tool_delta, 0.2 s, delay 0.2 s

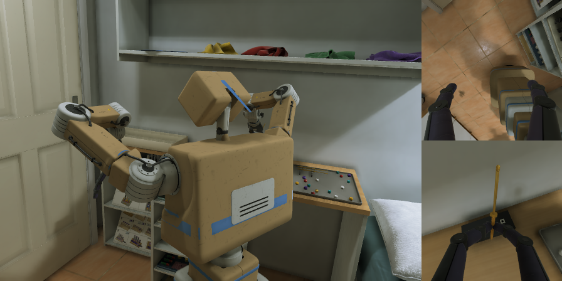R 293 387 1621, 29 71 64, 78 22 -59, 0, tips 0 -7 146, 0 9 146. L -348 489 1037, 0 100 0, 76 0 65, 126, tips 0 75 146, 0 -74 147. Base. Camera 521, 1 25 97, 100 -5 0

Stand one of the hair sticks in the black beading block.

R496417520511527463500t500515492i500477488 L500500500500500500500 B500500500
